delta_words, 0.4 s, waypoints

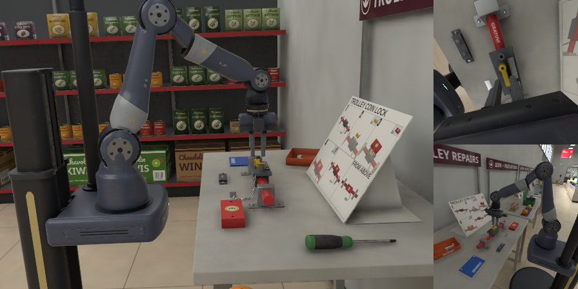R 116 315 1206, 0 100 0, 100 0 1, 21. Base. Camera 432, -1 23 97, 100 4 0

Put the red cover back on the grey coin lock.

R left 25 up 11 near 61 tipaway 0 open 52 B500500500
